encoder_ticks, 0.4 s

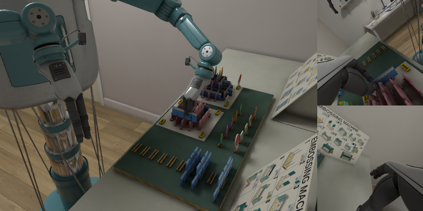R joints 93 12 -93 101 -127 87 -89, 473 19 329, 0 0 -100, 100 0 0, 96, tips 15 -12 123, 21 106 124, 4 106 125. L joints -15 65 -5 86 109 -57 -79, 310 437 98, -4 -7 -100, -54 84 -3, 0, tips 15 -41 124, 16 -54 125, 6 -45 63. Torso joints 457. Base. Camera 1008 -53 710, -73 38 -56, 48 88 -3
3102,2182,992,3195,602,3040,1034,96,15,-12,123,21,106,124,4,106,125,1880,2790,1996,3031,3285,1404,1152,0,15,-41,124,16,-54,125,6,-45,63,457,0,0,2048

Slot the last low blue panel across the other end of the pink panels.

3102,2182,992,3195,602,3040,1034,96,15,-12,123,21,106,124,4,106,125,1899,2771,1981,3008,3275,1399,1134,0,16,-48,121,17,-47,122,6,-45,62,457,0,0,2048
